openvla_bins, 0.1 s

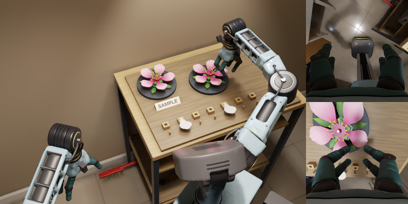R 316 -142 1444, 4 61 79, 88 -39 26, 29, tips 18 -22 131, 19 23 131, -19 23 131, -19 -23 131. L -226 235 1041, 1 65 76, 61 -61 51, 112, tips 19 66 131, 19 -66 131, -19 -66 131, -19 66 131. Base. Camera 1132, -1 -65 -76

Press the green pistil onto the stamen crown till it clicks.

146 135 123 128 129 130 62 128 127 128 128 128 128 128 129 128 128 127 128 128 128 128 128 128 128 255 128 128 128 128 128 128 128 128 128 128 128 128 128 128 128
